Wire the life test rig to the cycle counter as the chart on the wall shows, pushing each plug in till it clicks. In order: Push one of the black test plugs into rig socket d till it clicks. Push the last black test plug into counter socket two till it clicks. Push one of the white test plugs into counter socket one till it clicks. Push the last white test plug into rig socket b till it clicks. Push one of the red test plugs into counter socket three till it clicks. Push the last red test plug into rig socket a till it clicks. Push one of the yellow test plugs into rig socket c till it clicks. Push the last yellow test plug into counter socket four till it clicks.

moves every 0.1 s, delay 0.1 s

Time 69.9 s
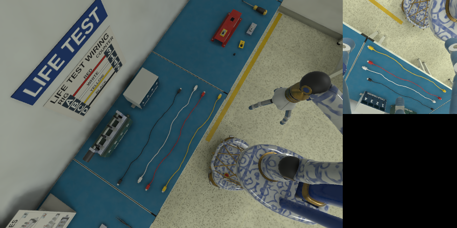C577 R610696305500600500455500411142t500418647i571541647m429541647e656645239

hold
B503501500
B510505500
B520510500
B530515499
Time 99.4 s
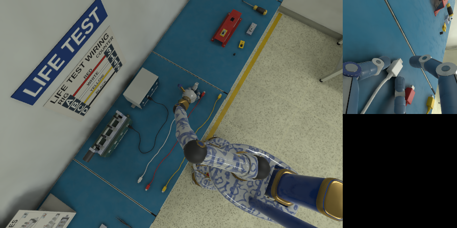C577 R541783361543553573588457479035t500475646i522513647m478513647e528697256

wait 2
Rt500499500
Rt500505500i495497500m505497500
R500501500t500510500i490495500m510494500
R501502500t500511500i489494500m510494500
R501503500t500501500i497498499m503498499
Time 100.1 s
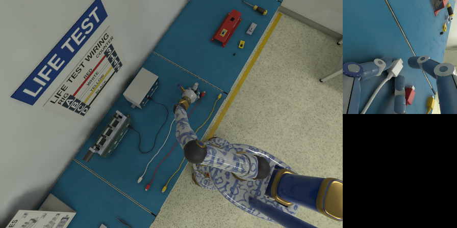C577 R541783361543553574588457479026t500479646i518510647m482511647e527697256

Rt500506497i492495495m509495495
R500502500t500512494i486492491m515490490
Rt500516492i483490489m518488488
Ri489493493m514487490
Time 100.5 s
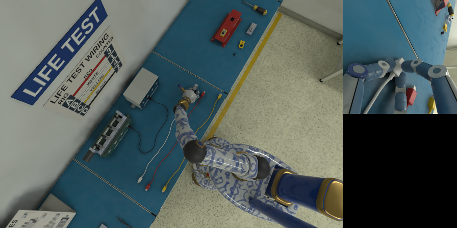C577 R541784361543553574588457480009t500484646i507504642m489509645e527698256

Rm514485490
R500499500t500509496i497498499m508488495
Rm508488494
R500499500i498499499
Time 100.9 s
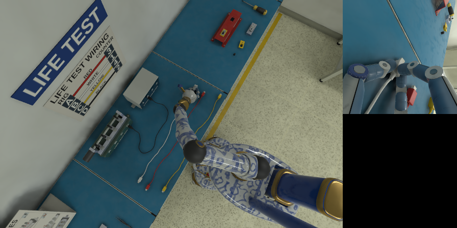C577 R541784361543553574588457479006t500485645i504502641m489509645e527698256

R499495500500499500500m508487493
R498486499500496500500
R492480495500491501500e502486480
R483478488501485500500
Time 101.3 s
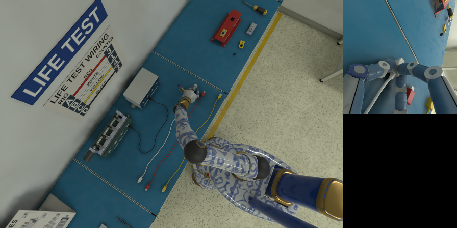C577 R540782361541553574588457482006t500484646i504502641m489509646e528695255

R472482480501479500500t500511495i497499499m508486493
R465490475502475500500t500512494i496498498m509485492
R462496472502473500500t500513493i495498497m510484491
R461498471501473500500t500514492i495497496m512484490
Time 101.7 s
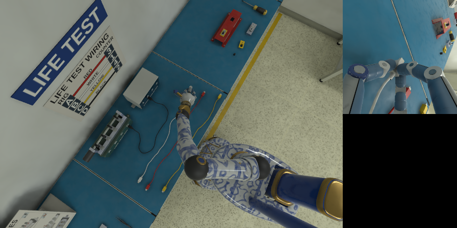C577 R529775354518552583590458506006t500484646i503501641m489508646e527694237

R461497471501473500500t500515492i494497496m513483489e495566434
R460496472502472500500e501569446
R459496473502472501500
R459497473502471501500
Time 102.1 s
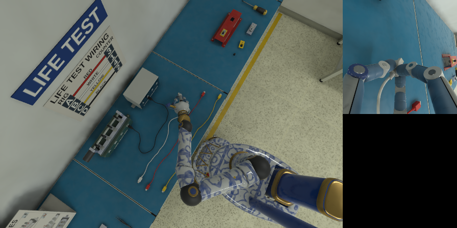C577 R512774341485551585581457540005t500484646i502501640m488508646e525718211

R459497473501471501500
R459498473501472501500t500516492i496497497m513482489
R459499474501471501500
R459498475502471501500
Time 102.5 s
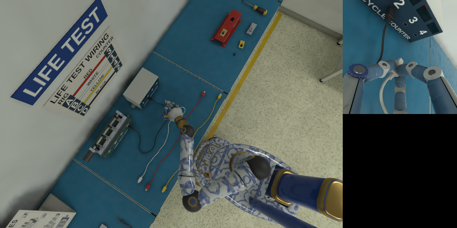C577 R494772328453549573560457568005t500484646i502501640m488507646e528735202

R459503485501473501500
R459513503500476501500
R464516515500482501500i497498498m513481488
R474509517500491501500
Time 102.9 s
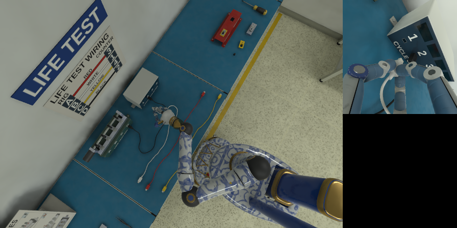C577 R476773321429548551531455584005t500484646i502501640m488507646e527743208

R484502512
hold
R499500503
R500500501i498499499
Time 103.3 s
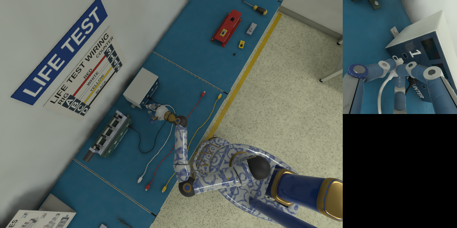C577 R468776325425547545524455586005t500484646i502501640m488507646e524745216

hold
R498500502
R495500505500501498500e498499504
R493499506500502497500e498498504
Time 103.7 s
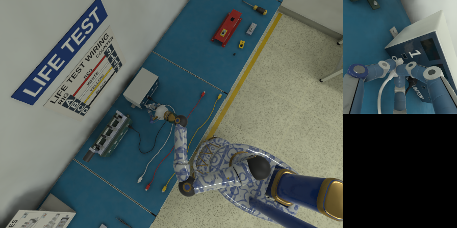C577 R467776326425547546524455586005t500484646i502501640m488507646e524745217

R494499505e499500503
R495499503e499499503
R496500502i499499499
R496500502
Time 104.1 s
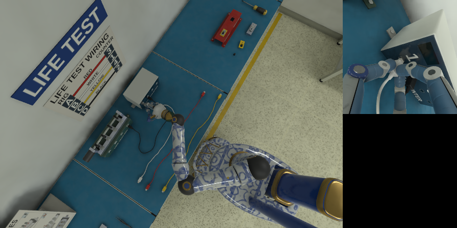C577 R465776328427549547524455586005t500484646i502501640m488507646e523744218

R496500503
R496500503
Rt499516491i500499500
hold
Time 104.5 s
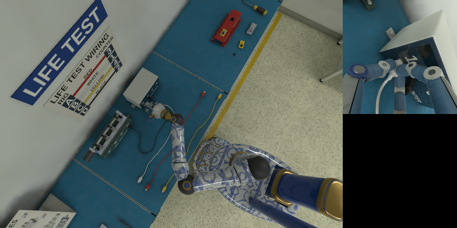C577 R464775328427549547524455586005t500484646i502501640m487507646e523744219

hold
R496501503
R494502504
R493502504
R492501504t499516492i501500501m513483489
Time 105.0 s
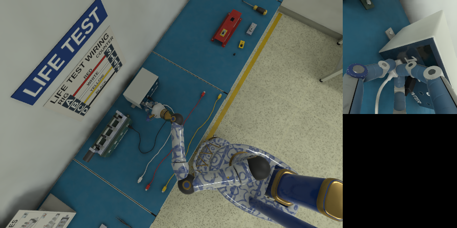C577 R463776328427549547524455586006t500484645i502500640m487506645e523744219

R493501504
R495501503
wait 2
Rt499508496m508492495
Rt500499500m501500500
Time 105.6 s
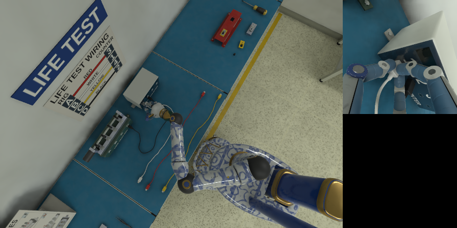C577 R462775329427550547524455586006t500484645i503500641m487507645e523743220

R497501502i501501500m499500500
Rt500499500i502501500m499500500
R500501500t500498500i503501500m498500500
R501501499t500498500i503502501m497500500
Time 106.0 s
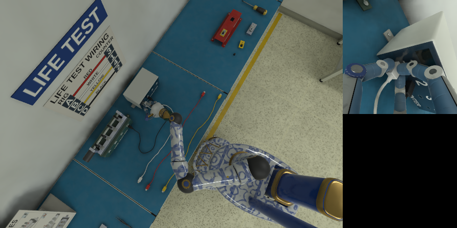C577 R462776329427549547524455586010t500482646i504501641m486508646e523743220

R502500499t500491500i512508503m492504500
R504498498i514509504m492504500
R510491494t500496501i513508504m495504501
R516485487500499500500i508505503m497502501
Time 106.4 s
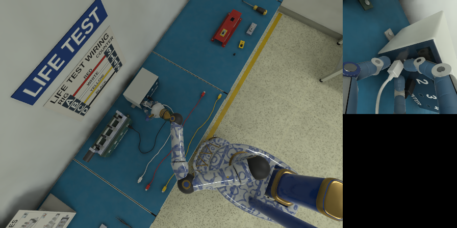C577 R463775328427549547524455586029t500474646i516508644m479511646e523743220

R516484474499492500500i504503502e504497483
R513487460499484500500i502502501
R506493451500478499500e503490487
R501498447500474499500e501484490
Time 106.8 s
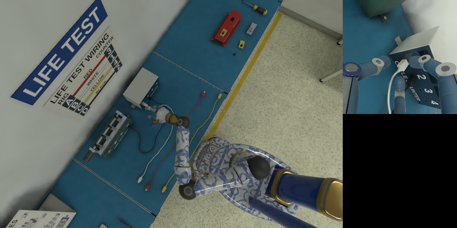C577 R469770316421549536512455589035t500474647i522512646m477513647e524742214

R498501445499472499500e500480493
R497501444499471499500e499470497
R497501444499471499500i501500500
R497501443499471499500e500457502
